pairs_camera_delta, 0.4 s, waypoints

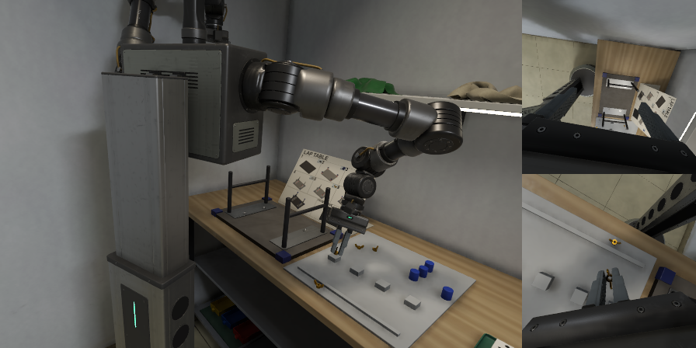R 232 231 931, -33 94 -1, -94 -32 14, 12. L -196 -463 1260, -7 96 28, 83 -10 55, 110. Base. Camera 573, 6 -96 -29

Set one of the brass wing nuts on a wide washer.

R: position x=-118 y=-85 z=+45 rotation rx=-2.9 ry=-6.4 rz=+6.6 grip=-12 | L: position x=+0 y=+0 z=+0 | base forward=+0 left=+0 turn_left=+0.0
